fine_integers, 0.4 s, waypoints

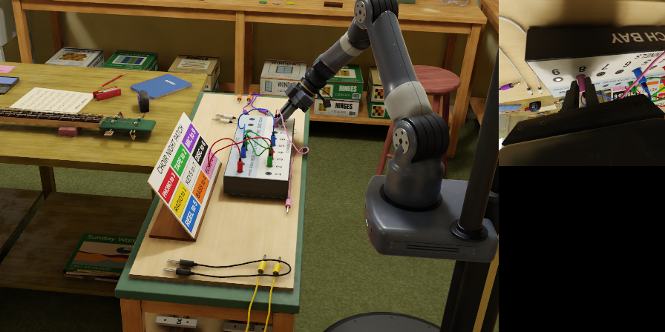R 429 -397 102, 61 22 -76, -32 95 1, 14. Base. Camera 378 1486 998, 7 -87 -49, -100 -9 2
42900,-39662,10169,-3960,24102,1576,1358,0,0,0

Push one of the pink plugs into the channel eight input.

42969,-39491,10115,-3958,24116,1585,2857,0,3,3
